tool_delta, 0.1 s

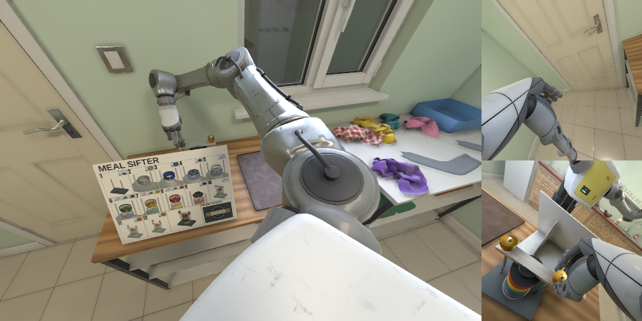R -252 426 537, 0 100 0, 26 0 -96, 19, tips 16 32 133, 26 66 135, 5 68 135, -11 46 61. L -620 255 -161, 0 100 0, 78 0 -62, 104, tips 9 10 133, 25 -112 135, 6 -113 135, -11 -113 131. Base. Head -51 45. Camera 626, 0 71 71, 100 0 0

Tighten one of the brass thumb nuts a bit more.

R499500500500500521485t502531487i497483493m500484492r500500500 L500500500 E501500
